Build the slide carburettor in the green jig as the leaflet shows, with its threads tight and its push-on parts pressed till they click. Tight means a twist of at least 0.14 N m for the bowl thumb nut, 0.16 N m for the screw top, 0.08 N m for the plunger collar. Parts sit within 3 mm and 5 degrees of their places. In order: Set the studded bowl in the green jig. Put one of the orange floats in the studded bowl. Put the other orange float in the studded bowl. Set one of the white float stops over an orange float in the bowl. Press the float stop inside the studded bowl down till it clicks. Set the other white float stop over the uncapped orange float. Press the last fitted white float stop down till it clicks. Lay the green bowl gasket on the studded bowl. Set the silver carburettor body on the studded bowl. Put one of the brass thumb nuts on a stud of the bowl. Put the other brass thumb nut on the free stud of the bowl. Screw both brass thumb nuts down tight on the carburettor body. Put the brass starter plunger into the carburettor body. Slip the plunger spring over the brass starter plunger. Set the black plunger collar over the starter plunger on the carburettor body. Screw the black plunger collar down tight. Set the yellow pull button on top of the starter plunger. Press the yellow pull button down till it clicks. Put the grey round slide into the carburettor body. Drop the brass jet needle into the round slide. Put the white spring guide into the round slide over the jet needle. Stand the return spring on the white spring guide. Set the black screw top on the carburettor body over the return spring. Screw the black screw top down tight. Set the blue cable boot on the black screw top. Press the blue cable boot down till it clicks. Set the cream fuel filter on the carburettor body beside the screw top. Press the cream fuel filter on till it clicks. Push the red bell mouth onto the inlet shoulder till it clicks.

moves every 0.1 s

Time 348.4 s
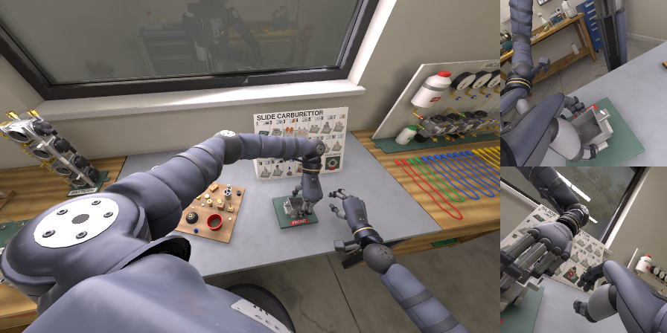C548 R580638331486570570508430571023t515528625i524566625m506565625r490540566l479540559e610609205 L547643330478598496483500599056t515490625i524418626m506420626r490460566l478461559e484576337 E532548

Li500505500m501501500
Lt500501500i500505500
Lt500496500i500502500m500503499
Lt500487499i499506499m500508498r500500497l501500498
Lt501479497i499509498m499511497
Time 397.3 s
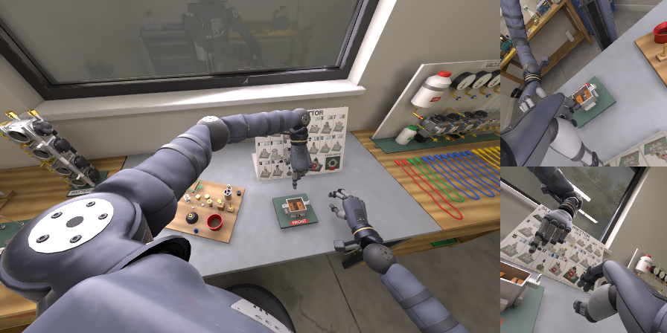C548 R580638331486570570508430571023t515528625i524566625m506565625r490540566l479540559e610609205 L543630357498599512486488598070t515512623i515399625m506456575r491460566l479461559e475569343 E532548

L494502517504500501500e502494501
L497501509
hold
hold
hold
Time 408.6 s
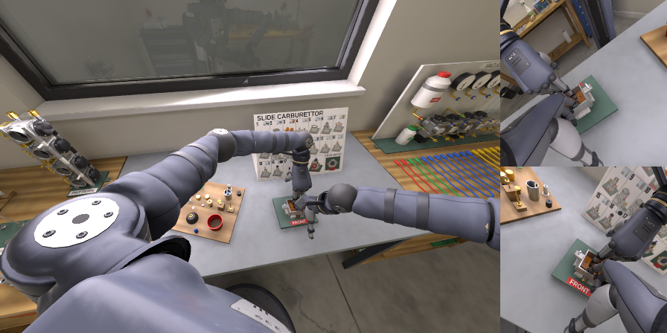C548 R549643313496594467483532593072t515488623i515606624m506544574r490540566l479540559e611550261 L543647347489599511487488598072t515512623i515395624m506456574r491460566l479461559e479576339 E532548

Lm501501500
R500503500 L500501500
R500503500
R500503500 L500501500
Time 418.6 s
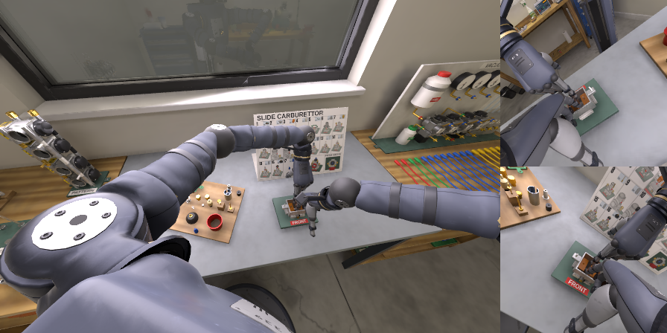C548 R549638313496594466483533593072t515488623i515606624m506544574r490540566l479540559e610546261 L543641348489599511487488598072t515512623i515394623m506456574r491460566l479461559e478573340 E532548

R500505500 L500504500
R500506500 L500506499
R500506500 L500506499
R499506500 L500506498
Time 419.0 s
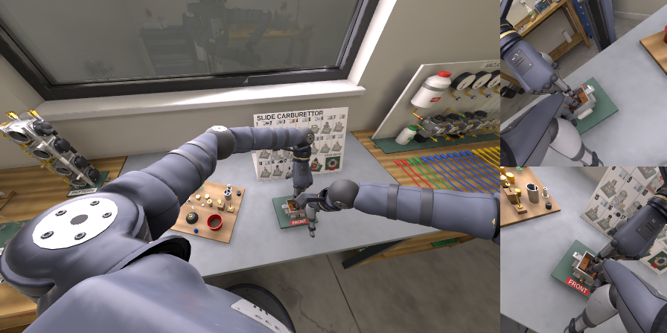C548 R549640313496594466483533593072t515488623i515606624m506544574r490540566l479540559e610548262 L543643348489599511487488598072t515512623i515394623m506456574r491460566l479461559e479574340 E532548

R499506499 L500505498
R500506500 L500505498
R500505500 L500505499
R500504500 L500504499
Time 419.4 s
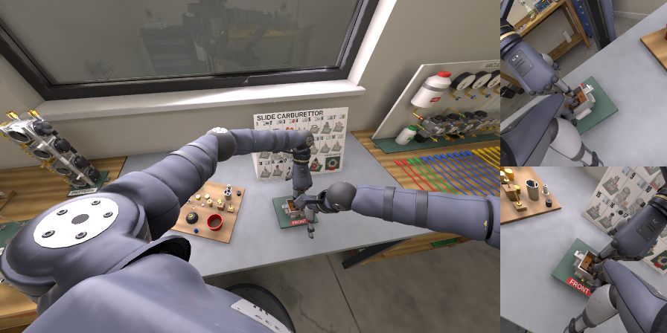C548 R548642313496594466483533593072t515488623i515606624m506544574r490540566l479540559e610550262 L543645347489599511487488598072t515512623i515394623m506456574r491460566l479461559e479576339 E532548

R500503500 L500503500
R500503500 L500502500
R500503500 L500502500
L500501499
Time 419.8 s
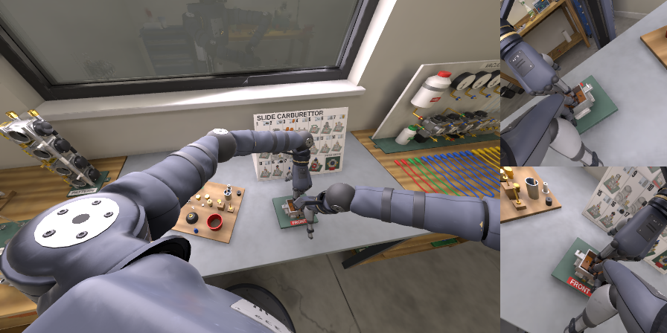C548 R548644313496594466483533593072t515488623i515606624m506544574r490540566l479540559e610551262 L543646347489599511487488598072t515512623i515394623m506456574r491460566l479461559e479576339 E532548

hold
L500500498
R500500501 L500500498
L500500498
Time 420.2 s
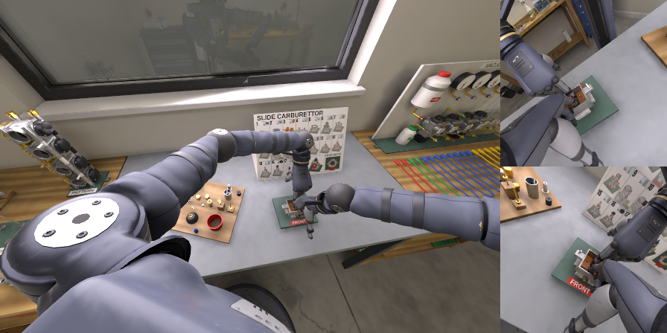C548 R549644313496594466483532593072t515488623i515606624m506544574r490540566l479540559e610551262 L543647347489599511487488598072t515512623i515394623m506456574r491460566l479461559e479576339 E532548

R500500501 L500500498
R500499501 L500500498
L500500498i500501501
R500500501
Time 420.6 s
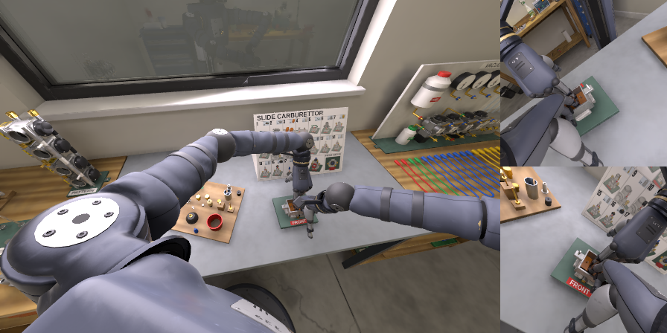C548 R548644314496594466483533593071t515488623i515605624m506544574r490540566l479540559e609551262 L543646346489599511487488598071t515512623i515395624m506456574r491460566l479461559e479576339 E532548

hold
Li500499500m500501500
Ri500502499 Li500498499
hold
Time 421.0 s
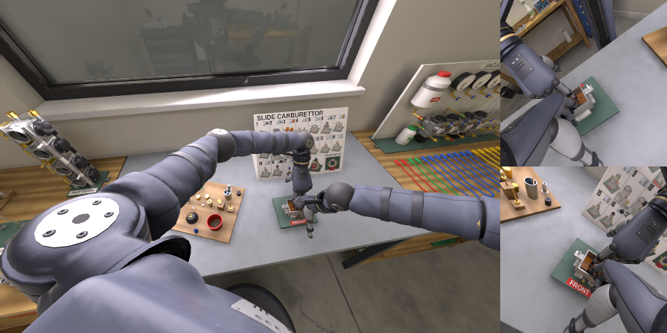C548 R548644314496594466483533593071t515488623i515604624m506544574r490540566l479540559e609551263 L543646346489599511487488598070t515512623i515396624m506457574r491460566l479461559e479577339 E532548

Li500497499
hold
Lm500499500
hold
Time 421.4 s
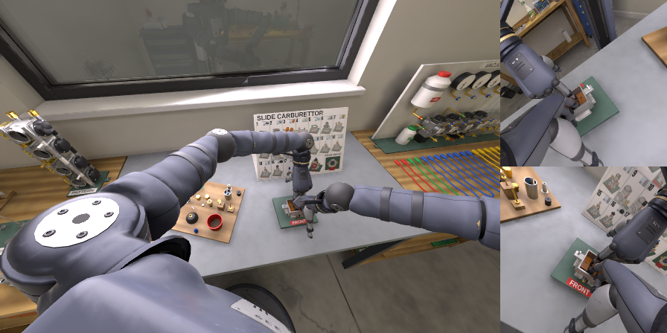C548 R548644314496594466483533593072t515488623i515605624m506544574r490540566l479540559e609551262 L543646346489599511487488598070t515512623i515396624m506457574r491460566l479461559e479577339 E532548

Li500496499
Ri500502499 Lm500500501
Ri500501499
Ri499500500 Li500496499
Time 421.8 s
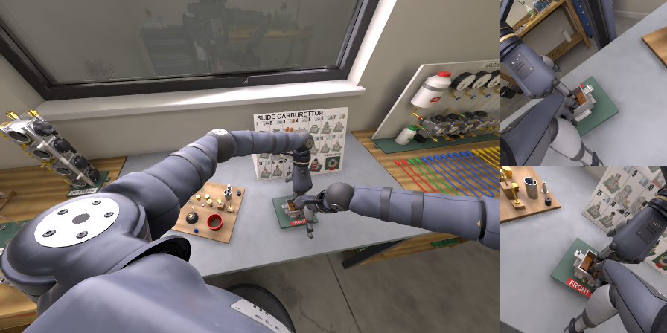C548 R548644314496594466483533593071t515488623i515604624m506544574r490540566l479540559e609551262 L543646346489599511487488598071t515512623i515396624m506457574r491460566l479461559e479576339 E532548

Ri500499501 Li500496498
Ri500497501 Li500496498
Ri500497501
Ri500497501
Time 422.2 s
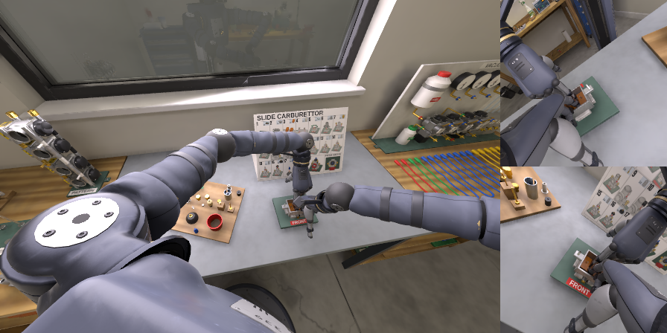C548 R548644314496594466483532593069t515488623i515601625m506544574r490540566l479540559e609551262 L543646346489599511487488598072t515512623i515392623m506457575r491460566l479461559e479577339 E532548

Ri500499500 Li500500501
Li500502501m500499500
Ri500501500
Ri500505499 Li500502501
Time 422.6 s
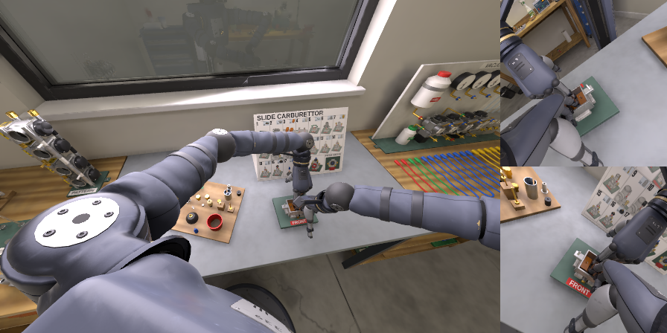C548 R548644314496594466483532593069t515488623i515600625m506544574r490540566l479540559e609551262 L543646346489599511487488598072t515512623i515394623m506456575r491460566l479461559e479577339 E532548

Ri500505499 L500500499m500500499
R500499500i500504499
R500498500i500504499 L500499500
R500498501 L500498500
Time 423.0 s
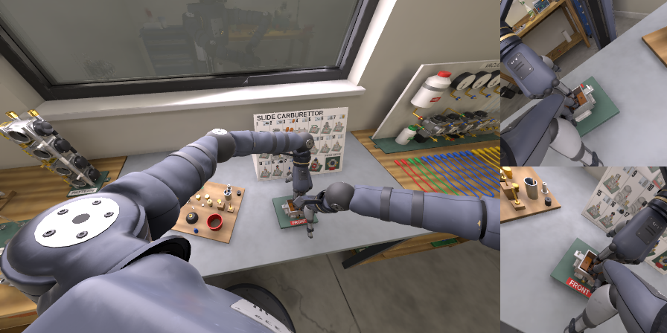C548 R548644314496594466483533593071t515488623i515604624m506544574r490540566l479540559e609551262 L543646346489599511487488598071t515512623i515396624m506456574r491460566l479461559e479576339 E532548

R500498501i500503499 Li500498499
R499498500i500504499 L500498500
R499498500 L500498500i500496499
R500498500 L500498499m500500501
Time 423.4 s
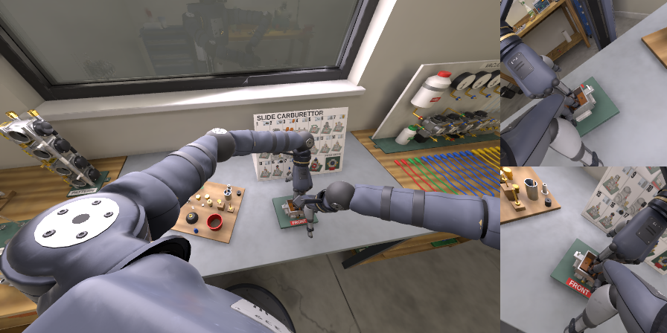C548 R548643314496594466483533593071t515488623i515605624m506544574r490540566l479540559e609550262 L543646346489599511487488598071t515512623i515396624m506456574r491460566l479461559e479576339 E532548

R500498500 L500498499i500496499
R500498500i500505498 L501498500
R500498500 L501498500i500496498
R500498500i500505498 L500498499i500496498
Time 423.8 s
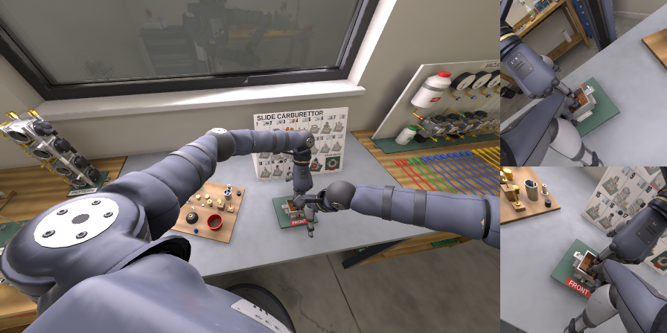C548 R548642314496594466483533593071t515488623i515604624m506544574r490540566l479540559e610550262 L543645346489599511487488598071t515512623i515396624m506456575r491460566l479461559e479576339 E532548

R500497500i500506498 L500497499
R500496501 L500496500i500497499
R500496501e500494500 L500496500i500498500
R500495501 L500496499
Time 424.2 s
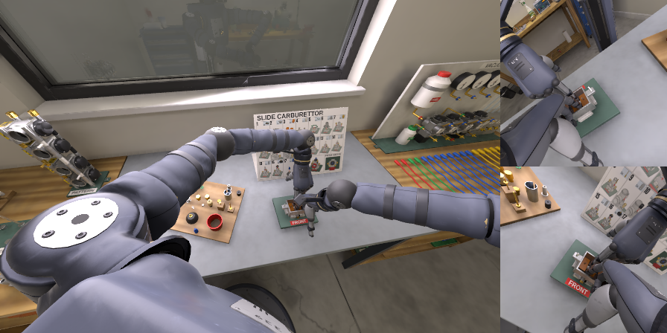C548 R549641314496594466483533593072t515488623i515605624m506544574r490540566l479540559e610549262 L543644346489599511487488598071t515512623i515396624m506456575r491460566l479461559e478575340 E532548

R499495500i500505498 L500496499i500496498
R499496500 L500496499
R500495501 L500495500
R500495501 L500495500i499493497
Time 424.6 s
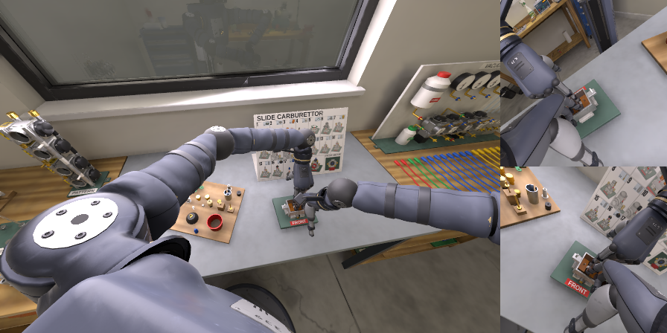C548 R548639314496594466483533593072t515488623i515607623m506544574r490540566l479540559e610548262 L543642346489599511487488598070t515512623i516399625m506456575r491460566l479461559e478575340 E532548

R500496500 L500495499i499491496
R500496500 L500496499
R500495500 L500495500i500490496
R500495500i500503499 L500495499i500490496
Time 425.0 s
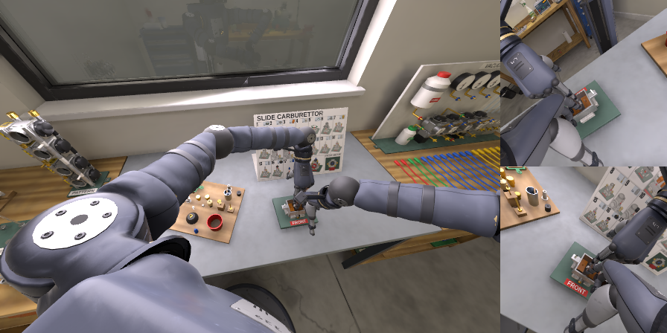C548 R548638314496594466483533593072t515488623i515606623m506544574r490540566l479540559e610547262 L543640346489599511487488598070t515512623i515398625m506456575r491460566l479461559e478574340 E532548

R500495500 L501495499i500489495
R500496501i500503498 L501496499
R500496501 L501496499
L500497499i500490496
